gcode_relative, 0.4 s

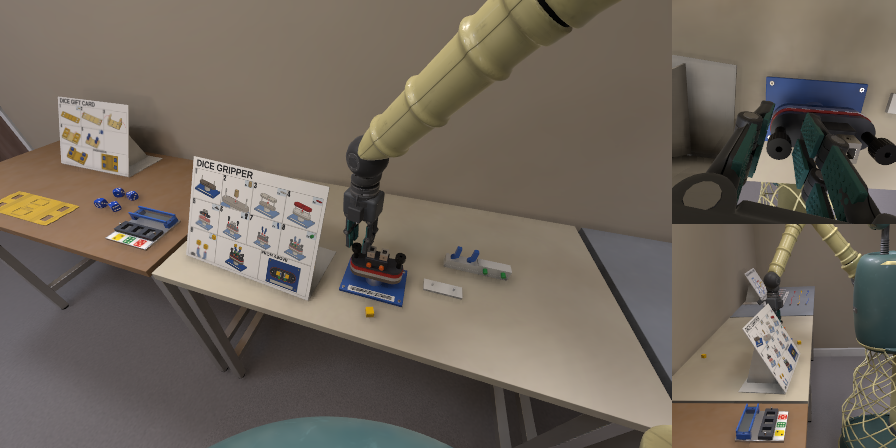R 630 -11 132, -1 1 -100, -43 -90 0, 32. Base. Camera 135 7 605, 76 7 -65, 9 -100 0

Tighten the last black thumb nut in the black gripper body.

G91 G1 X1.0 Y3.3 Z0.4 A-0.5 B0.0 C10.7 S39.3
